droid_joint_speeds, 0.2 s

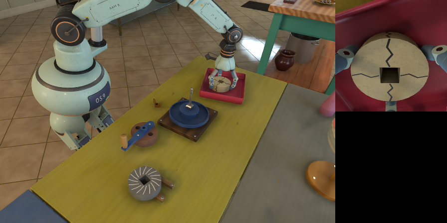R joints -32 54 67 -5 52 -17, 516 338 23, -1 0 -100, 62 79 -1, 91, tips 0 -56 147, 46 26 147, -45 26 147. Torso joints 269. Base. Camera 679 -655 638, -31 70 -64, 90 43 3

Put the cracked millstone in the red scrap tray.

[0.01, 0.02, -0.02, 0.00, 0.01, -0.01, 0.39, 0.000, -0.096, 0.005, 0.145, 0.070, 0.030, -0.145, 0.075, 0.030, 0.000, 0.000, 0.000, 0.00]
